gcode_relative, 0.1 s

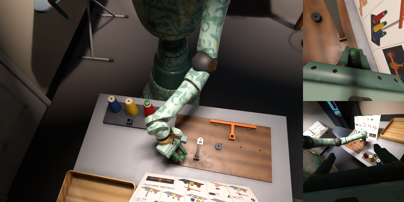R 401 -72 516, 7 91 -40, 96 -18 -23, 110. L 498 438 62, -2 55 -84, 100 2 -2, 25. Base. Camera 719 589 1020, -31 -38 -87, -64 76 -10

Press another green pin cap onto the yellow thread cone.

T2 G91 G1 X4.5 Y-14.9 Z12.3 A0.2 B0.3 C-4.0 S0.1
